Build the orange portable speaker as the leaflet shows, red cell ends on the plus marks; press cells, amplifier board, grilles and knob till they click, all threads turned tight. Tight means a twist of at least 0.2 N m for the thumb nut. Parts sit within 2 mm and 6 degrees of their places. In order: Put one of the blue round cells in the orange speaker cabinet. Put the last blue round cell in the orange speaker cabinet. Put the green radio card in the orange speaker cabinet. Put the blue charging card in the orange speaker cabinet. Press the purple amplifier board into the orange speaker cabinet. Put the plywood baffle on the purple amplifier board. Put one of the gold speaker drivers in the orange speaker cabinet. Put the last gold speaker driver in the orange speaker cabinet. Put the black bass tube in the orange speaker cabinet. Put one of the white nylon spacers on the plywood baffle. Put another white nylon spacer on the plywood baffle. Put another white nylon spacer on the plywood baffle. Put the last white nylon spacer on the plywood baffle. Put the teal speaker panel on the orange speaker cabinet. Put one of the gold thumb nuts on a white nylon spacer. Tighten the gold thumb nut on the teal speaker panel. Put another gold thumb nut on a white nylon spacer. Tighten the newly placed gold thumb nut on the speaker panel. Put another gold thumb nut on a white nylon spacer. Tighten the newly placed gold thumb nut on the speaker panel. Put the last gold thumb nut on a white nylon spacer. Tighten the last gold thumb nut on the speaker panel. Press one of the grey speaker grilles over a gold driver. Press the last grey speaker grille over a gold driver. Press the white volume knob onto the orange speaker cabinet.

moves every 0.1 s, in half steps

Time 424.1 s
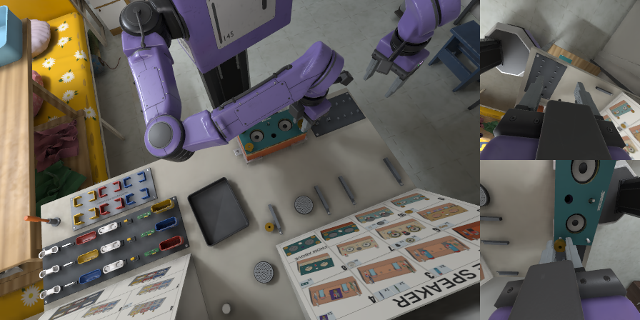C568 R528649333499600500444499583023e450613307 L579639354500600500559500419063e600569434

hold
hold
hold
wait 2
R500502500
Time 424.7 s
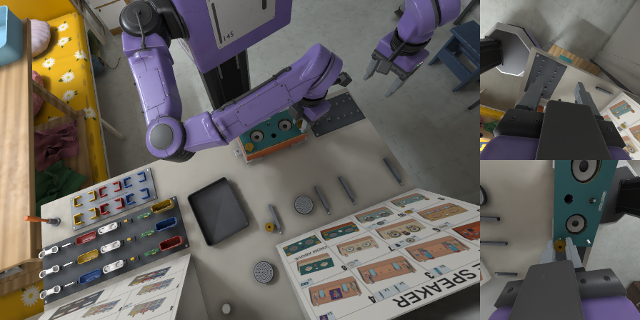C568 R528650333500600500444500583023e450614307 L579639354500600500559500419063e600569434

R500506500
R500510500
R500512500
R500512500
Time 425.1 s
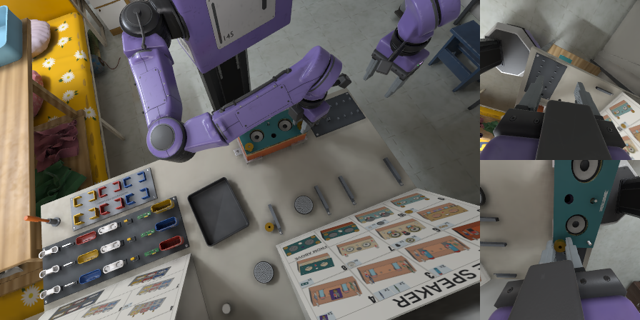C568 R528652333499600500444500583023e450614307 L579639354500600500559500419063e600569434

R500512500
R500510500
R500508500
hold
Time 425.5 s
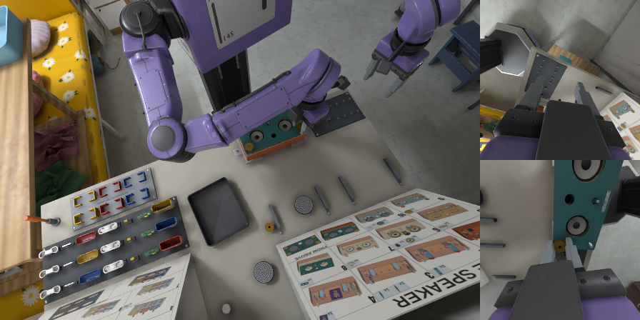C568 R528653333500600500444500583023e450616307 L579639354500600500559500419063e600569434

hold
hold
R500500500500548498500
R500500500500596498500e494472492
R500500500500634498500
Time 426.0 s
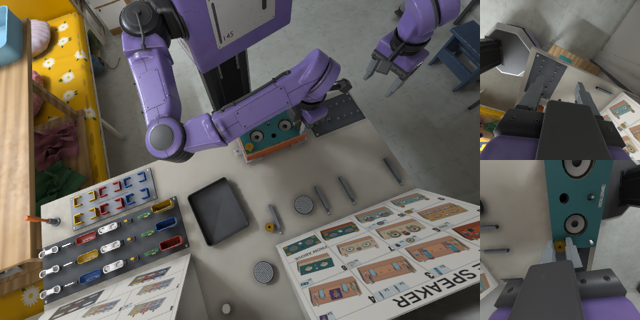C568 R528653333500600500460500592023e450614307 L579639354500600500559500419063e600569434

R500500498500650500500e494454490
R500500498500656500500
R500500498500660500500e497448493
R498500498500660500500
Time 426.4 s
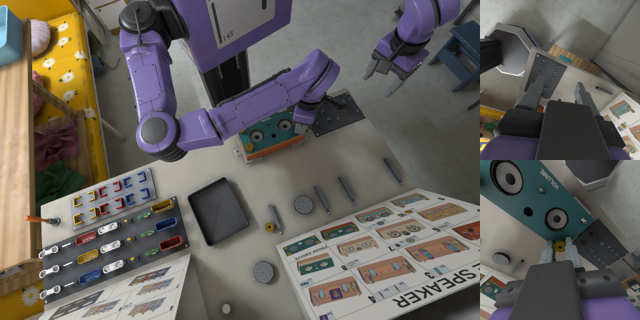C568 R528653333500600500540500592023e449606305 L579639354500600500559500419063e600569434

R498500498500660500500e499446496
R498500500500660500500e497450497
R498500500500660500500
R498500500500660500500e503448503
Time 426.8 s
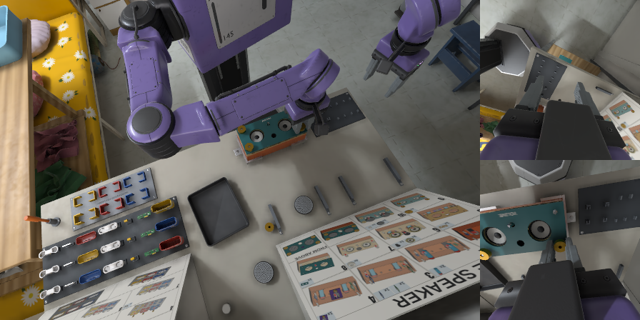C568 R528653333500600500596500529023e448598305 L579638354500600500559500419063e600569434

R498500500500660500500
R498500500500660500500e503446507
R498500500500660500500e503450507
R498500500500660500500
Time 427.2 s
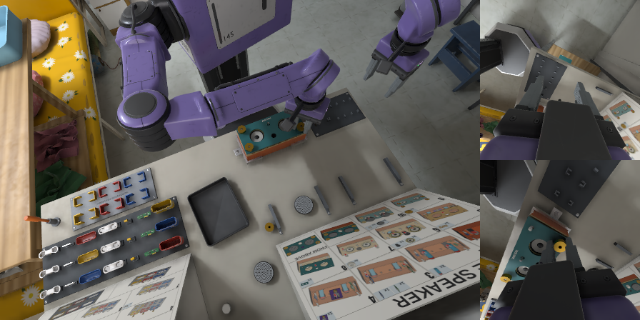C568 R528653333500600500584500446023e449589306 L579639354500600500559500419063e600569434

R498500500500660500500e506446512
R500500500500660500500
R500500500500660500500e507446516
R500500500500660500500
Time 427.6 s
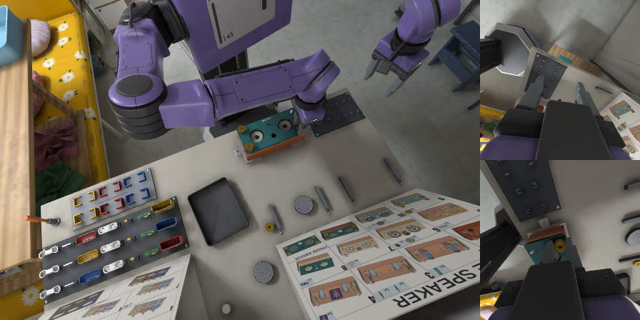C568 R528653333500600500514500401023e450580308 L579639354500600500559500419063e600569434

R500500500500660500500e510446521
R500500500500660500500
R500500500500660500500e511444525
R500500500500660500500
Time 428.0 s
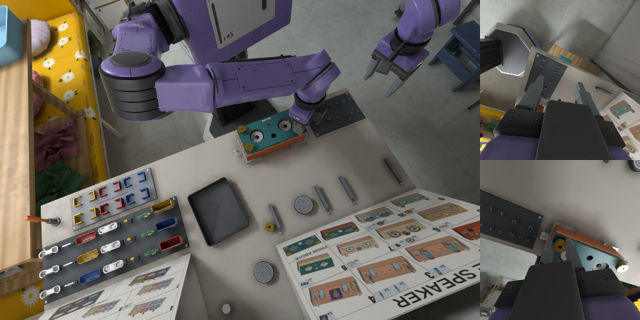C568 R528653333500600500434500425023e451571311 L579639354500600500559500419063e600569434

R500500500500660500500e513444532
R500500500500660500500
R500500500500652500500e516446539
R500500500500614500500
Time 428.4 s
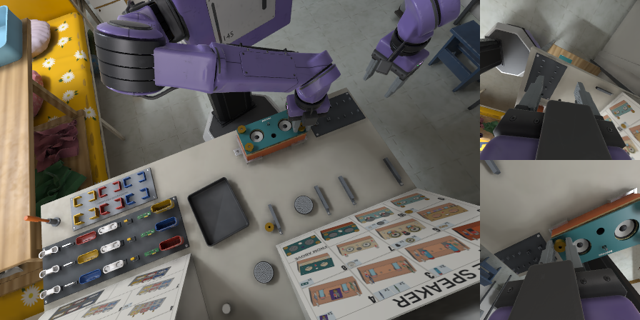C568 R528653333500600500400500500023e454562317 L579639354500600500559500419063e600569434

hold
hold
hold
hold
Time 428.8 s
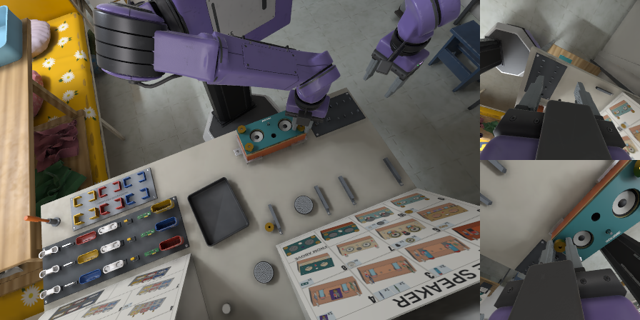C568 R528653333500600500404500529023e455559319 L579639354500600500559500419063e600569434

hold
R500500500500452500510
R498500498500402500500e486540470
R498500498500360500500
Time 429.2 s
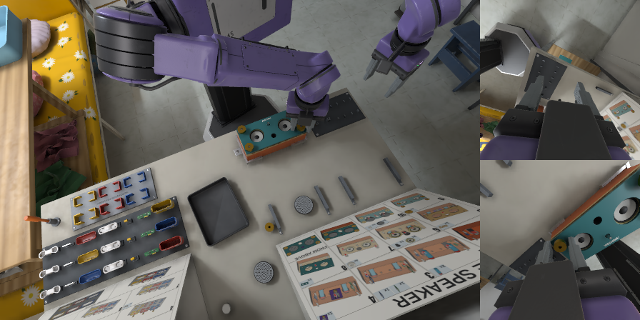C568 R528653333500600500401500510033e454561318 L579639354500600500559500419063e600569434

R498502498500342500500e481564457
R500502500500336500500
R500500500500334500500e486568464
R500500500500334500500
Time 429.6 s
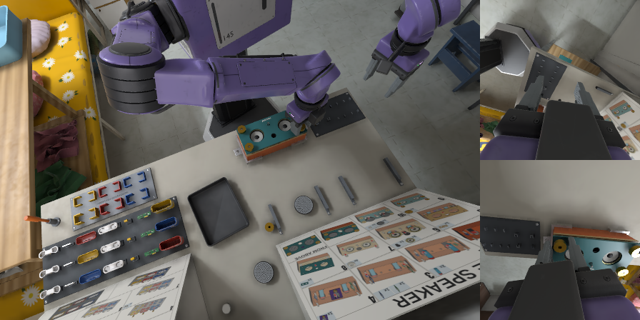C568 R528654333499600500428500431033e452570312 L579639354500600500559500419063e600569434

R500500498500334500500e488566473
R500500498500334500500
R500500500500334500500e490562479
R500500500500334500500
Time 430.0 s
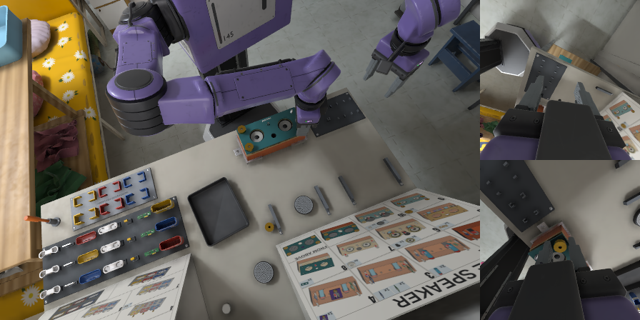C568 R528653333500600500509500400033e450580308 L579639354500600500559500419063e600569434

R500500500500334500500e491564484
R500500500500334500500
R500500498500334500500e496558491
R500502500500334500500
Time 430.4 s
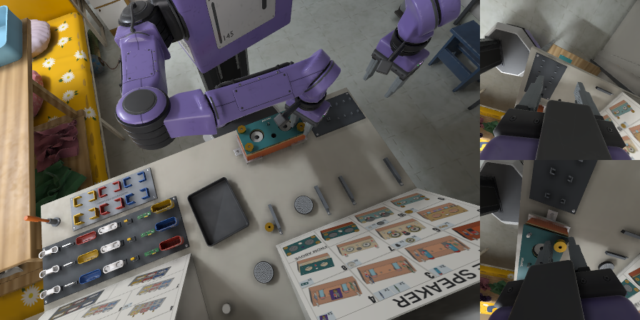C568 R528653333500600500583500445033e449589306 L579639354500600500559500419063e600569434

R500502500500334500500e495562493
R500500500500334498500 Le500500500
R500500500500334498500
R498502500500334498500
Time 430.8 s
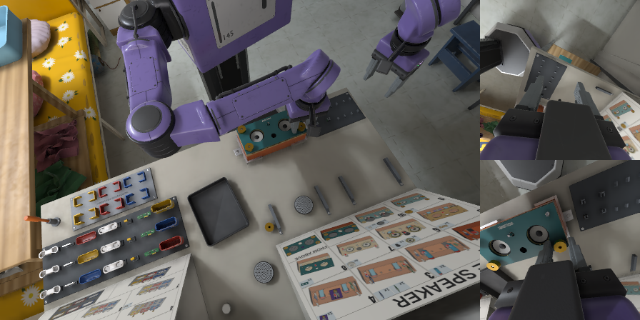C568 R528654333500600500595500531033e448599305 L579639354500600500559500419063e600569434

R500500500498332500500e500548502
R500500500498332500500e503554505
R500500500500334500500
R500500500500334500500e504558509
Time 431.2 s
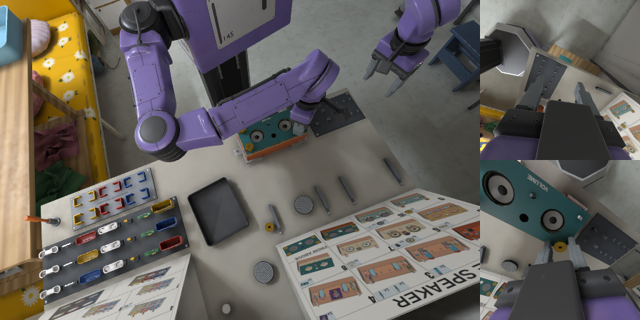C568 R528653333500600500535500594033e449607305 L579639354500600500559500419063e600569434

R500500500500342500500
R500502500500382500500
R500500500500440500466
R500500500500520500500e500498500
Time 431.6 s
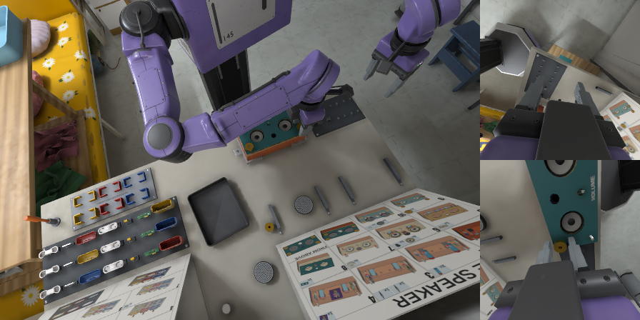C568 R528654333500600500467500594028e449613307 L579639354500600500559500419063e600569434

R500500500500588500500
R500500500500634500500e494456490
R500500500500656500500e494446490
R500500500500664500500e497448493
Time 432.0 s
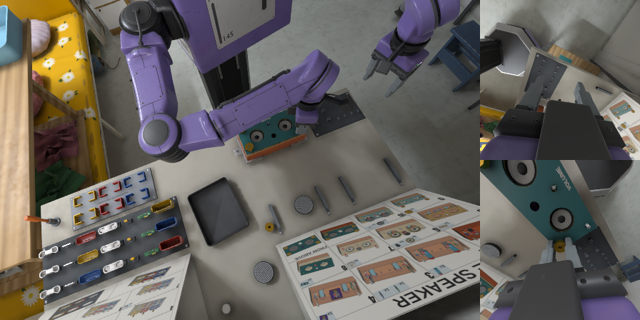C568 R528654333500600500522500597022e449608306 L579639354500600500559500419063e600569434

R500500500500666500500
R500500500500666500500e499444496
R500500500500666500500e498448498
R500500500500668500500
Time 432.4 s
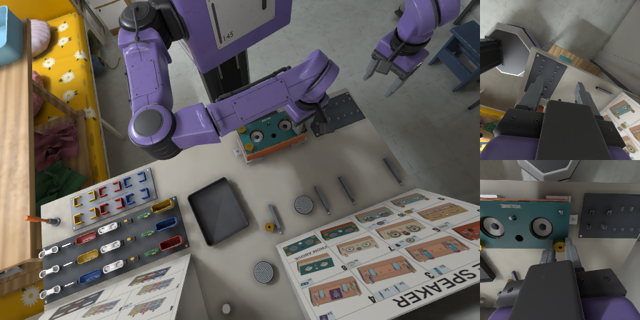C568 R528654333501600500590500544022e448599305 L579639354500600500559500419063e600569434

R500500500500668500500e502444502
R500500500500668500500
R500500500500666500500e503444507
R500500500500666500500e506444510
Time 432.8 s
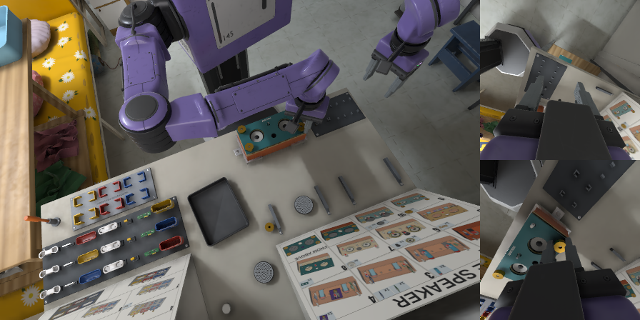C568 R528654333500600499590499457022e449590306 L579639354500600500559500419063e600569434

R500500500502666500500e502450509
R500500500502668500500
R500500500500668500500e509442516
R500500500500668500500
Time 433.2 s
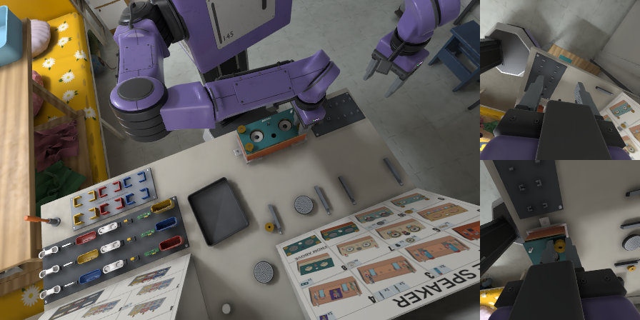C568 R528654333500600500522500402022e450582307 L579639354500600500559500419063e600569434

R500500500500666500500e508442520
R500500500500666500500
R500500500500666500500e511444525
R500500500500666500500
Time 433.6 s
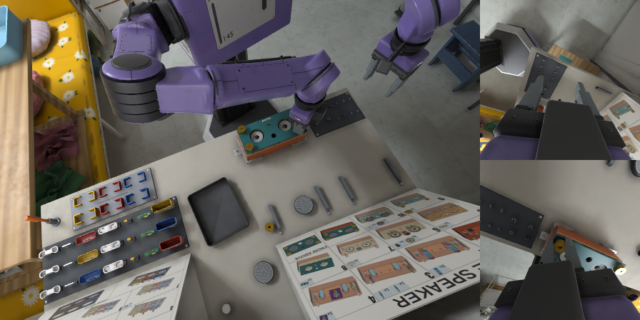C568 R528654333500600500438500422022e451572311 L579639354500600500559500419063e600569434

R500500500500668500500e513442532
R500500500500668500500
R500500500500658500500e516442539
R500500500500616500500
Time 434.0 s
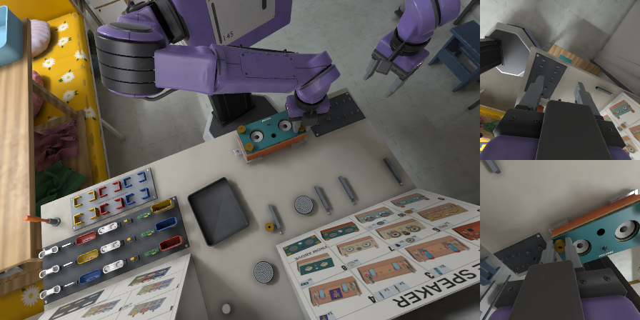C568 R528654333500600500400500500022e454563317 L579639354500600500559500419063e600569434

R500500500500568500500
hold
hold
hold
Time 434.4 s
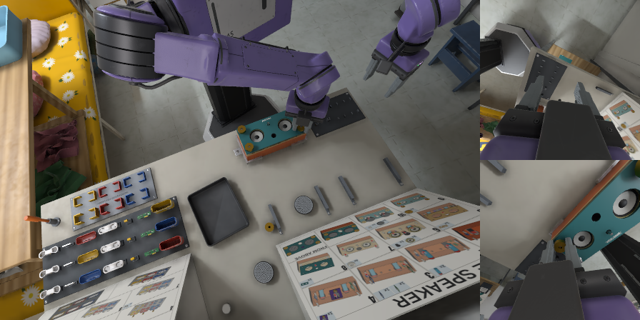C568 R528654333500600500404500529022e455559319 L579639354500600500559500419063e600569434

hold
R500500500500450500511e491520484
R498500500500400500500
R498500500500360500500e482556461
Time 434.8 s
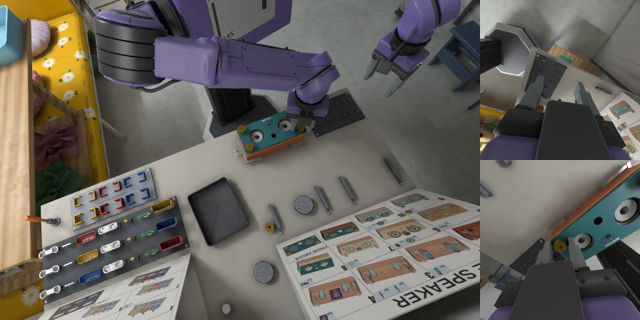C568 R528654333500600500400500510033e454562317 L579639354500600500559500419063e600569434

R498500498500342500500
R500500498500338500500e484566461
R500500498500334500500
R500500498500334500500e486564470
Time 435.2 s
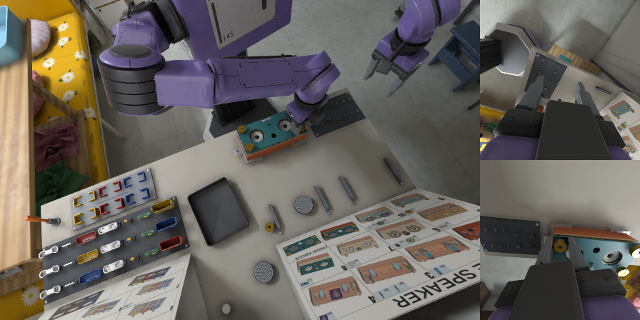C568 R528654333500600500428500431033e451571311 L579639354500600500559500419063e600569434

R500500500500334500500e489564475
R500500500500334500500
R500500500500334500500e490564479
R500500500500334500500
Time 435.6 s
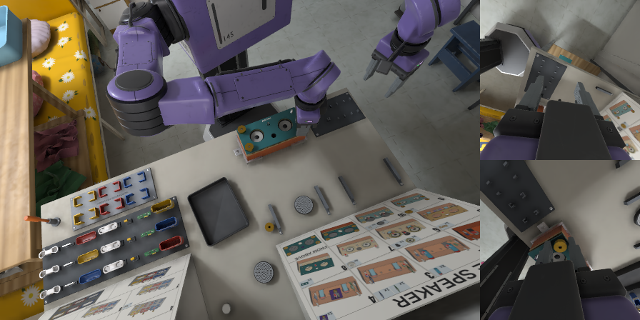C568 R528654333500600500509500400033e450581308 L579639354500600500559500419063e600569434

R500500500500334500500e495558487
R500500498500334500500e494558488
R500500498500334498500
R500500500500334498500e495556493
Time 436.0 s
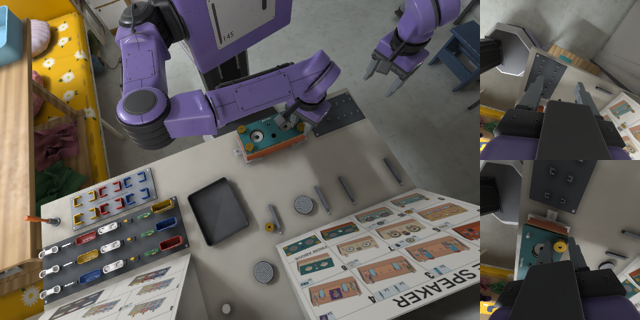C568 R528654333500600500583500445033e449590306 L579639354500600500559500419063e600569434

R500502500498334498500e499556496
R500502500498334500500e499558496
R500500500498334500500
R500500500500334500500e498556500
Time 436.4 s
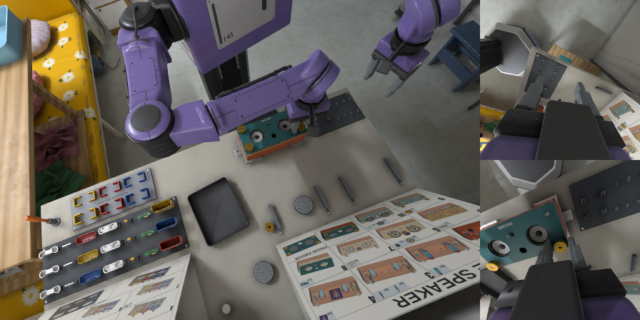C568 R528654333500600500595500531033e448598305 L579639354500600500559500419063e600569434

R500500500500332500500e498556502
R500500500500332500500e501560504
R500500500500332500500
R500502500500334500500e504558509
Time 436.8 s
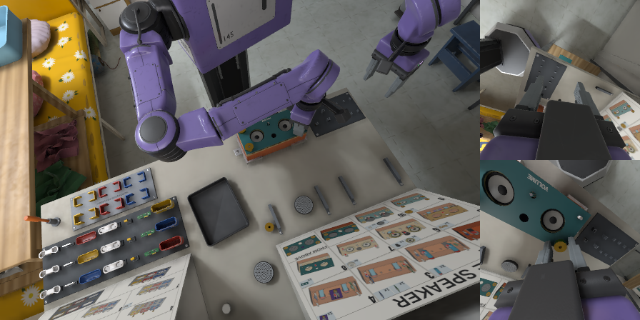C568 R528654333500600500535500594033e449607306 L579639354500600500559500419063e600569434

R500500500500342500500
R500500500500384500500
R500500500500440500467
R498502500500520500500e498498500
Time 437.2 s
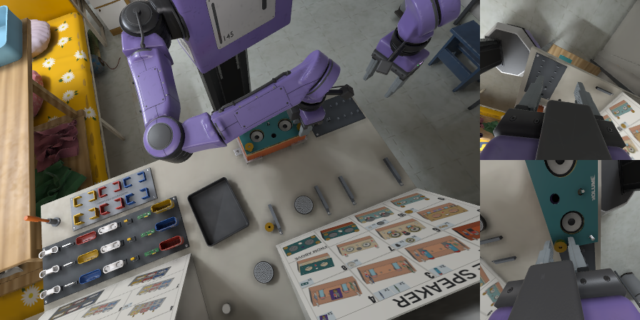C568 R528654333500600501467499594023e449613307 L579639354500600500559500419063e600569434

R500500500500588500500
R500500500500634500500e497462493
R500500500500656500500
R498500500500664500500e495450493
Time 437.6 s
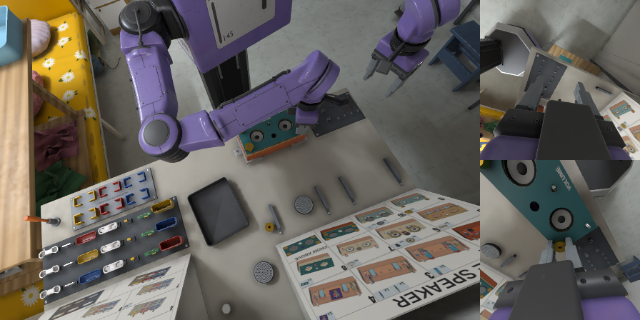C568 R528654333500600500522499597023e449608306 L579639354500600500559500419063e600569434

R498500500500666500500
R498500500500666500500e499444496
R498500500500666500500e498448498
R500500500500666502500
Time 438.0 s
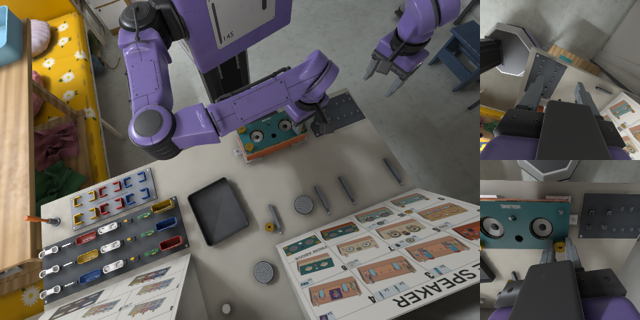C568 R528654333501600500590499544022e448600305 L579639354500600500559500419063e600569434

R500500500500668502500e505444503
R500500500500668500500
R500500500500668500500e506444508
R498500500500666500500
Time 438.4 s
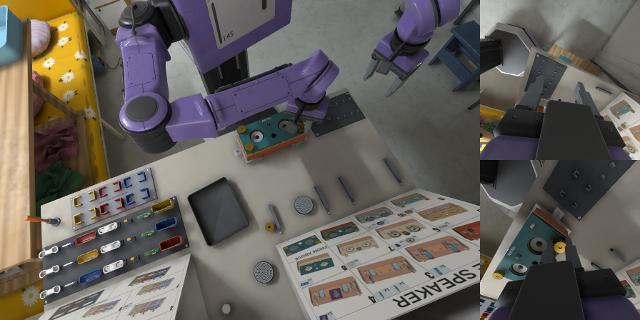C568 R528654333500600500590499457022e449591306 L579639354500600500559500419063e600569434

R498500500500666500500e504448509
R498500500502666500500
R498500500502668500500e507446514
R498500500502668500500
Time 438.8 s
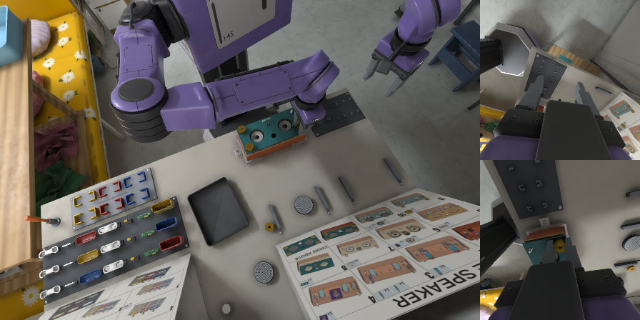C568 R528654333500600500522500403022e450582307 L579639354500600500559500419063e600569434

R498500500502668500500e510442521
R498500500500666500500e511442523
R498500500500666500500
R498500500500666500500e514442530
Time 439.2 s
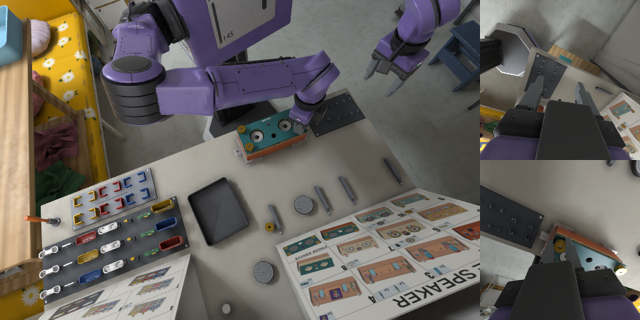C568 R528654333500600500438500422022e451573311 L579639354500600500559500419063e600569434

R500500500502666500500
R500500500502668500500e518440539
R500500500500658500500e517442541
R500500500500618500500
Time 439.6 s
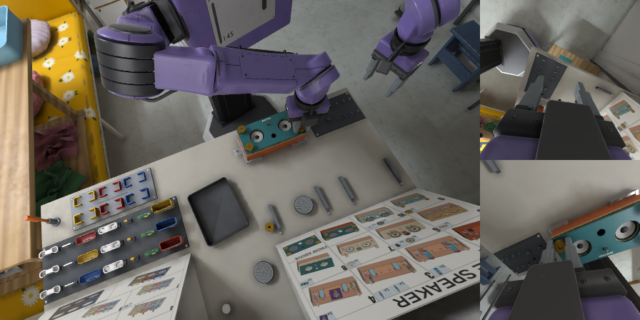C568 R528654333500600500400500500022e454563316 L579639354500600500559500419063e600569434

hold
hold
hold
hold
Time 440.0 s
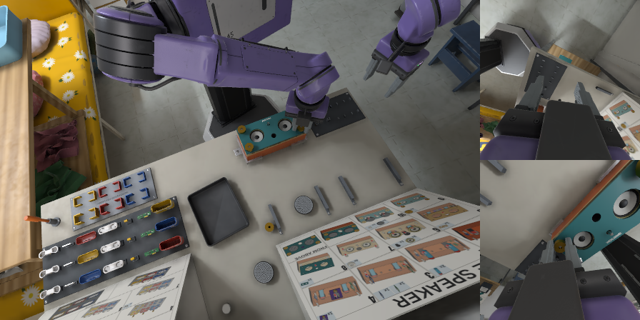C568 R528654333500600500404500529022e454560319 L579639354500600500559500419063e600569434

hold
R500500500500452500511
R500500500500400500500e488538471
R500500500500360500500e485556460
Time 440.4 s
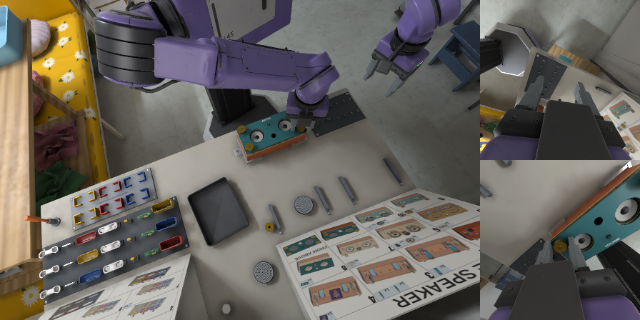C568 R528654333500600501400500510033e454562317 L579639354500600500559500419063e600569434

R498500498500342500500
R498500498500338500500e484564463
R500500498498334500500
R500500500498334500500e488566471
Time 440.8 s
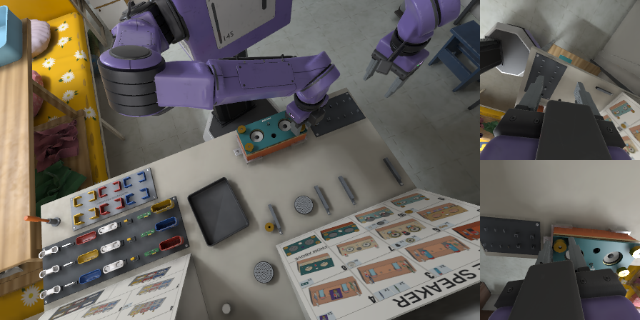C568 R528654333500600500428500431033e451571311 L579639354500600500559500419063e600569434

R500500500500334500500
R498500500500334500500e491564477
R500500498500334500500
R500500498500334500500e493560484
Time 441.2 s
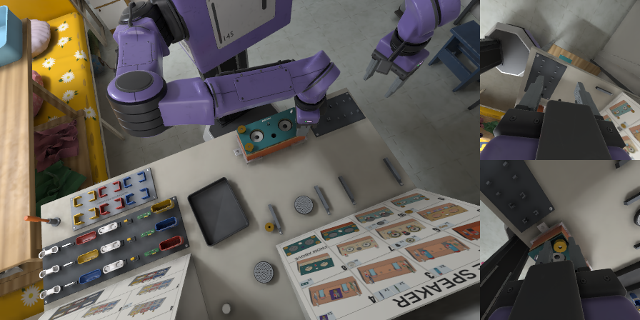C568 R528654333500600500509500400033e450581308 L579639354500600500559500419063e600569434

R500500500498334500500e495560487
R500500500498334500500
R500502500500334500500e496558491
R500502500500334500500e497558493
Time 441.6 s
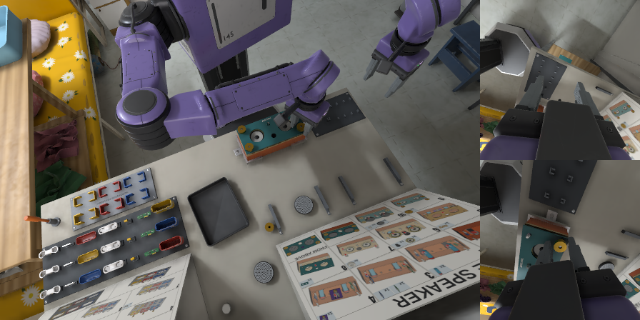C568 R528654333500600500583500445033e449590306 L579639354500600500559500419063e600569434

R500502500500334500500
R500500500500332500500e499558496
R500500500500332500500
R500500500500334500500e496558499
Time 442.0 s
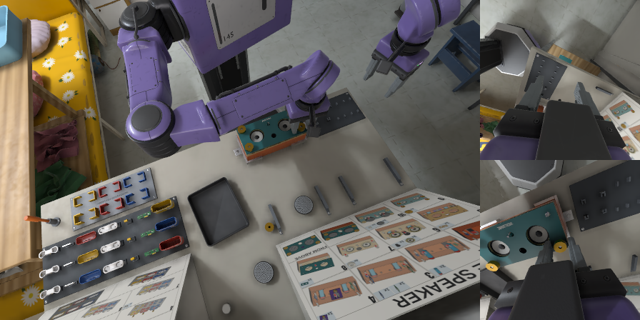C568 R528654333500600500595500531033e449599305 L579639354500600500559500419063e600569434

R500500500500334498500e498556502
R500500500500334498500e499558504
R500500500500334500500e501556506
R500500500500334500500
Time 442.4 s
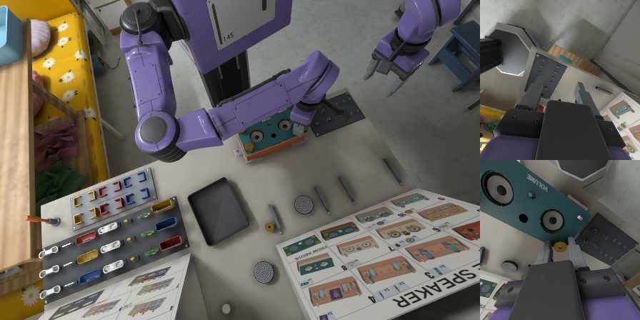C568 R528654333500600500535499594033e449607306 L579639354500600500559500419063e600569434

R500500500500342500500e506554512
R500500500500382500500
R500500500500440500467
R500500500500520500500
